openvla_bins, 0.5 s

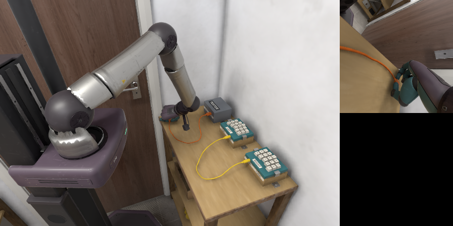R -1 42 1128, 7 33 94, -100 3 7, 2, tips 18 34 106, 18 58 107, 6 43 68, -10 40 61, -21 39 55. Base. Camera 1508, -7 -80 -60

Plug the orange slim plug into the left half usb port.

129 120 120 128 129 129 0 127 124 130 127 132 130 128 128 125 128 129 126 127 128 126 128 128 128
